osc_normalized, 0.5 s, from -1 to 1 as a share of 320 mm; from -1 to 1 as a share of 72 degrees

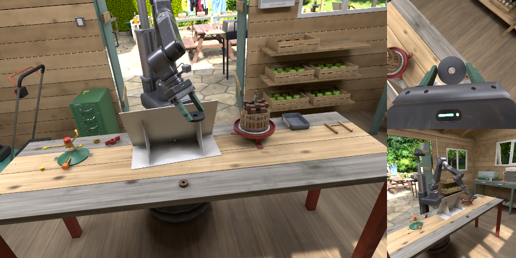R 642 -159 288, 52 27 -81, 45 -89 0, 72. Base. Camera 1309 -538 663, -76 42 -50, 52 85 -7

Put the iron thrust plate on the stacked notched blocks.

[-0.025, 0.437, 0.090, -0.002, 0.001, 0.137, -0.12, 0.000, 0.000, 0.000]
